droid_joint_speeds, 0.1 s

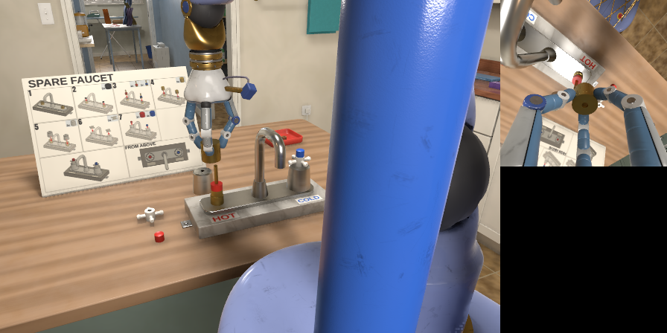R joints 11 25 26 103 -13 55 -77, 503 76 1023, 0 0 -100, -13 99 0, 32, tips 0 -22 146, 22 13 146, -21 12 147. Torso joints 580. Base. Camera -179 263 1290, 85 -34 -41, -37 -93 -1

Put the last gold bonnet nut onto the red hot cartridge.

[0.06, 0.03, 0.01, 0.05, -0.07, -0.14, -0.20, 0.88, 0.000, 0.000, 0.000, 0.000, 0.000, 0.000, 0.000, 0.000, 0.000, 0.000, 0.000, 0.000, 0.00]
